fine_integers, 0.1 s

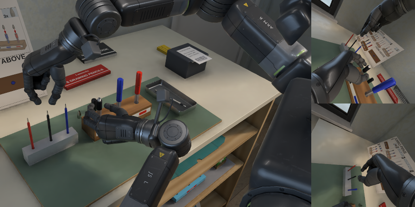R 570 86 969, 4 4 -100, 71 70 6, 5, tips 15 32 125, 15 61 125, 7 43 74, -10 40 66, -21 39 60. L 520 -41 891, 85 -49 -21, -50 -87 0, 25, tips 14 -27 125, 23 -66 125, 6 -67 125, -10 -40 66, -21 -39 60. Base. Camera 136 432 1376, 35 -72 -60, -85 -51 12
57026,8605,96853,12047,28724,848,482,1545,3245,12467,1542,6105,12538,663,4349,7372,-1025,4048,6621,-2148,3915,5972,52000,-4050,89129,21450,-5738,17348,2520,1447,-2657,12455,2346,-6650,12534,596,-6703,12509,-957,-4034,6590,-2095,-3878,5952,0,0,0

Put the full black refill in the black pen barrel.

56886,8528,95693,12110,28703,842,464,1591,3216,12466,1527,6111,12539,660,4351,7385,-1028,4052,6640,-2102,3897,5928,52010,-4034,89121,21456,-5746,17348,2502,1461,-2636,12454,2344,-6584,12535,594,-6711,12506,-966,-4009,6574,-2071,-3881,5964,4,-9,3
